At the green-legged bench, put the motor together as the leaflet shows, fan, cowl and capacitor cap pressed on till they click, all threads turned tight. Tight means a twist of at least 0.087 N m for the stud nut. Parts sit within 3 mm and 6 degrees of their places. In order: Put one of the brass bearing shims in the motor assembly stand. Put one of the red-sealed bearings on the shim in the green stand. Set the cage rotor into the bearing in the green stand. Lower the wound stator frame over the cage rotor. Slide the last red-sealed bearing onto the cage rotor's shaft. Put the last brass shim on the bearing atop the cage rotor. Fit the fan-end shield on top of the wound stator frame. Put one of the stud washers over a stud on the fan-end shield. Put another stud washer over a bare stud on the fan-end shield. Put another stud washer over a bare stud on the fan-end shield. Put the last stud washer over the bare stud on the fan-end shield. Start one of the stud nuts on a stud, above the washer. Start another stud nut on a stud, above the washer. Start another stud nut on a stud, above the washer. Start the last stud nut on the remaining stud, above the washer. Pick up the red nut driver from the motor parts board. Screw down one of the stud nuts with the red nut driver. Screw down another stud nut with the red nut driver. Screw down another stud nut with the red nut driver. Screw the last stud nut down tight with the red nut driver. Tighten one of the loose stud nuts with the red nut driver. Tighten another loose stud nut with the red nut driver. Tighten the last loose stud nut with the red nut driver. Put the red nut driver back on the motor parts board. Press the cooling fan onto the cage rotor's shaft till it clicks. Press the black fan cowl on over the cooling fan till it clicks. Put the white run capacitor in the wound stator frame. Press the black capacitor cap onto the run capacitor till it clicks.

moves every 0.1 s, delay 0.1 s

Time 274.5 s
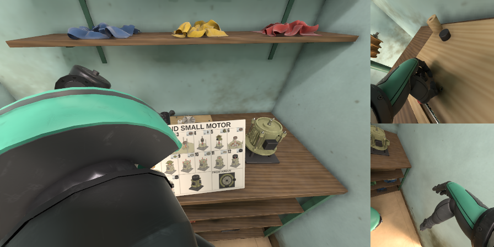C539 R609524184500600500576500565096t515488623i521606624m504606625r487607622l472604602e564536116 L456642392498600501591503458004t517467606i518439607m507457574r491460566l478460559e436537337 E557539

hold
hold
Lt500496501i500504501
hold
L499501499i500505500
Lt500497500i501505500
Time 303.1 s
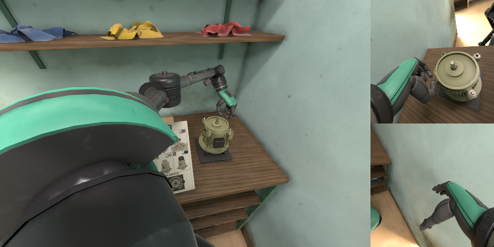C539 R609524184500600500576500565096t515488623i521606624m504606625r487607622l472604602e564536115 L552599387489599490423498564004t518467606i518439607m506456570r490460562l478460556e489543348 E557539

L500488500m500500502r500500502
L500489500m500500502l500500502
L500491500m500500502
L500493500m500500502
Lm500500502
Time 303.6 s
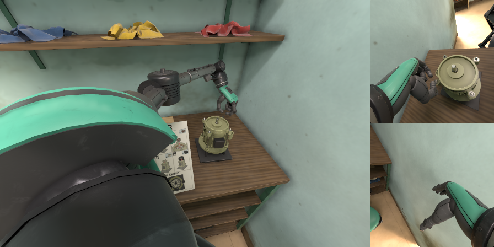C539 R609524184500600500576500565096t515488623i521606624m504606625r487607622l472604602e564536115 L552594387489599490423498564004t518467606i518439607m506456572r490459566l479461559e488541348 E557539

hold
hold
Lt500501502i500498503
Lt500507509i498490512
Lt500521517i496473518
Lt499535516i497464513
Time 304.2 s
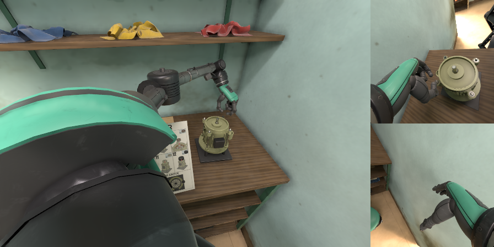C539 R609524184500600500576500565096t515488623i521606624m504606625r487607622l472604602e564536115 L552593387489599490423498564008t518469609i518436612m506456574r490459566l479461559e488541348 E557539

Lt500533509i500469504
Lt498526501i501482499
Li501492498
Li500497499
hold
Li500499500
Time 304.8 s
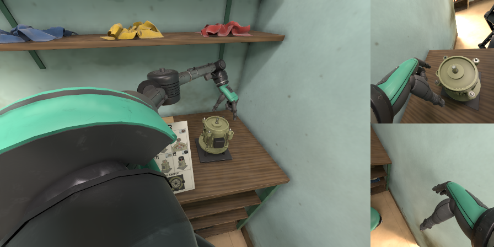C539 R609524184500600500576500565096t515488623i521606624m504606625r487607622l472604602e564536115 L552593387489599490423498564071t516512623i515395623m506456574r490459566l479461559e488541348 E557539

hold
Le501495501
hold
Le500490501
hold
L499500500e500491501
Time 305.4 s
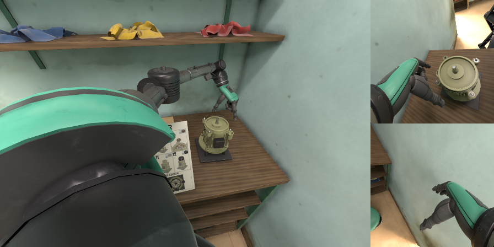C539 R609525184500600500576500565096t515488623i521606624m504606625r487607622l472604602e564536115 L553593387489599490423498564072t516512623i515394624m506456574r490459566l479461559e488539348 E557539

Le501494501
hold
hold
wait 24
L499499500i500503501
L497495503500498500500t500495501i500512502
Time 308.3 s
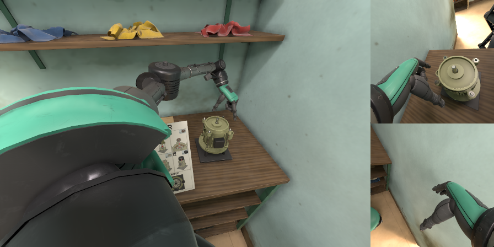C539 R609524184500600500576500565096t515488623i521606624m504606625r487607622l472604602e564536115 L552593387489599490423498564072t516512623i515394624m506456574r490459566l479461559e488536348 E557539

L493490508500495500500t500489501i500517501
L486489515500490500500t500488501i500515501
L480492520501485499500t500487500i500511500
L476497522501483499500t499488500i500512500
L475501523501482499500t499487500i500511500
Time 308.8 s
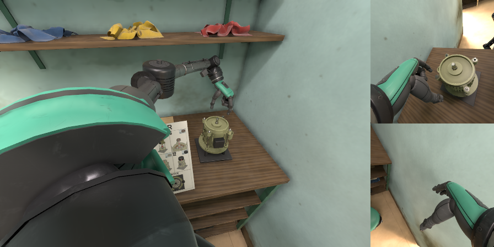C539 R609525184500600500576500565096t515488623i521606624m504606625r487607622l472604602e564536115 L547589393491599489416498554050t516499624i515413626m506456574r490459566l479461559e483535349 E557539

L476504522501482500500t500487500i500511500
L476505522502482500500t500489500i500512500
L477506520502482499500t500490500i500512500
L476507520502482499500t500491500i500512500e475498498
L476507518501482499500t500490500i500506500
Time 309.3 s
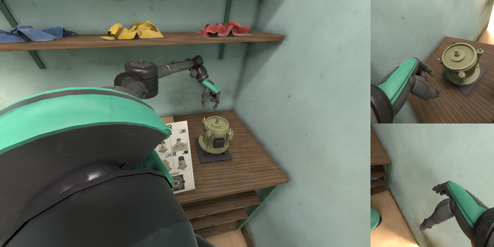C539 R609524184500600500576500565096t515488623i521606624m504606625r487607622l472604602e564536115 L535591404495599489403498525023t515482624i515431626m506456574r490459566l479461559e470536349 E557539

L477507517501482500500t500490500i500505500
L477507516501482500500t500499499i500504499
L478507515502482500500t500496499i501508498m500500498r500500499l500499499
L477506514502481500500t500497500i500501500m500500501r500501501l500500501
L478507513502482500500t500497501i500498501m500500501l500500501
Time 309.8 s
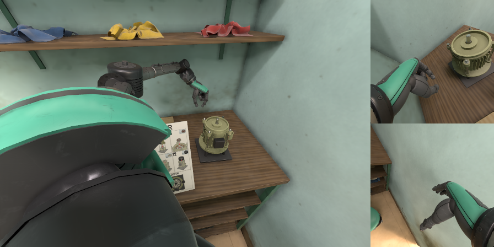C539 R609525184500600500576500565096t515488623i521606624m504606625r487607622l472604602e564536115 L523595413499600490400498493009t515472624i516441625m506456574r490459565l478461559e459536347 E557539

L477507512502482500500t500497501
L478507511502482500500t500498499i500502499m500500499r499500500l501500500
L478506510502482500500t500498500i500499500m499500500
L479506510501482500500
L479507509501482501500
